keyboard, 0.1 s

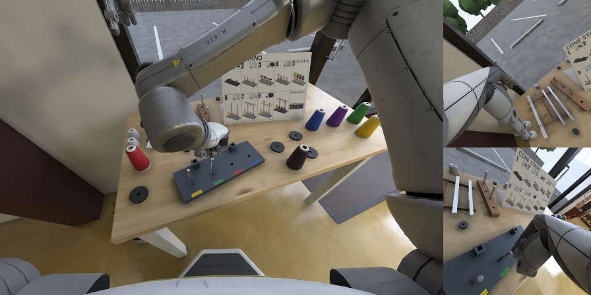R -29 346 282, 1 100 2, 53 -2 84, 0, tips 22 48 87, 19 51 134, 6 47 80, -11 44 71. L -233 64 459, 1 100 0, 20 0 -98, 104, tips 9 10 133, 25 -112 135, 6 -113 135, -11 -113 131. Base. Camera 475, 0 74 67, 100 0 0

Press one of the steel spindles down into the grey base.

R> d1 f2
